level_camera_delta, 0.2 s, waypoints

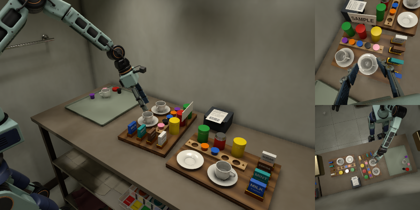R -68 500 920, 42 91 0, -2 0 -100, 67. Base. Camera 1424, -1 49 87, 100 1 0

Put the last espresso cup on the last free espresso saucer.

R470500540500500501500 B500500500
